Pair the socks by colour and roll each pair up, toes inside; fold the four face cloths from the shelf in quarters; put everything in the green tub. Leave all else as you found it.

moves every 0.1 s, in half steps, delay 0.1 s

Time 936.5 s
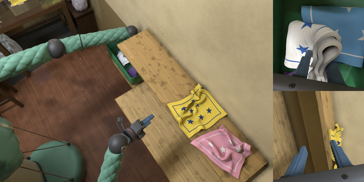C564 R513742328571531563523405521050e427798201 L478813481487599491582516555039e368741438

L500492500503500497503
L498490501503500497500
L498488501502500496504
L500484503503500495500
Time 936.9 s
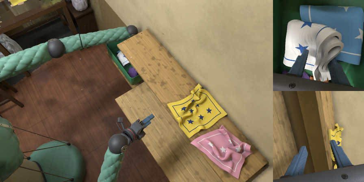C564 R513742328571531563523405521050e427798201 L479812481489599493583514555047e367741439

L500480503503500495504
L500474503503500495500
L498474504503500495504
L500472503502500493500
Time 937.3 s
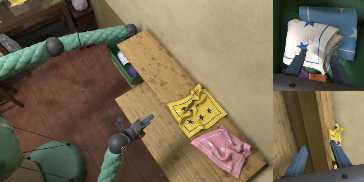C564 R513742328571531563523405521050e427798201 L480808482492600495583509555055e365740441

L500472503502500493500e510486496
L497470503505500493500e504486502
L494468502505500493500
L490466501505500493500
